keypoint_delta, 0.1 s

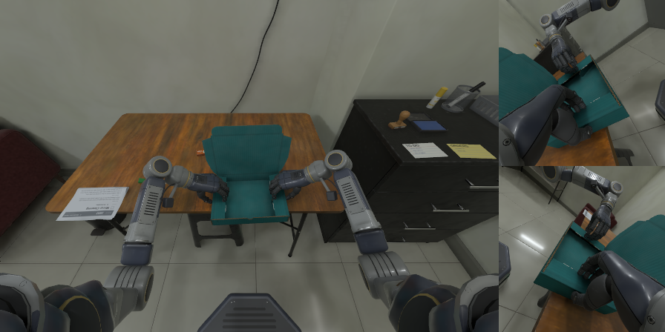R 122 590 373, -20 98 2, -98 -20 4, 35, tips 15 22 124, 21 72 125, 4 72 126, -13 72 122, -27 74 109. L -123 591 360, 19 98 3, -97 19 -14, 37, tips 15 -22 124, 21 -74 126, 4 -74 126, -13 -72 121, -27 -74 109. Base. Head 0 48. Camera 639, 0 74 67, 100 0 0

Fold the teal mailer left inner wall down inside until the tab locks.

R500503500497499499506502499t500503499i500500500m500498500l500500500 L510514503476497496469510495t500500500i500502499m500500501l500500500 B500500500 E499500
